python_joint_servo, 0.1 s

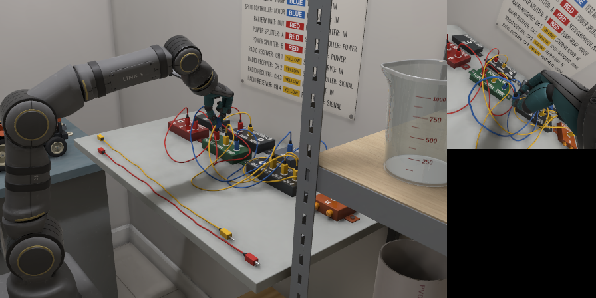R joints 17 -2 8 83 16 59 -7, 502 -5 133, 8 19 -98, 100 -4 7, 1, tips 13 30 104, 15 49 106, 5 38 53. Torso joints 323. Base. Camera -134 -864 511, 56 73 -39, 80 -61 0
arm.servo_j([0.303, -0.035, 0.146, 1.452, 0.275, 1.035, -0.116])
arm.gripper.move(0.001)
arm.move_thumb(0.013, 0.030, 0.104)
arm.move_index(0.015, 0.049, 0.106)
arm.move_middle(0.005, 0.038, 0.053)
torso.move(0.323)
base.move(0.000, 0.000, 0.000)

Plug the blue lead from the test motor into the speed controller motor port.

arm.servo_j([0.262, 0.220, 0.179, 1.195, 0.314, 1.016, 0.029])
arm.gripper.move(0.000)
arm.move_thumb(0.015, 0.045, 0.099)
arm.move_index(0.016, 0.034, 0.100)
arm.move_middle(0.005, 0.037, 0.053)
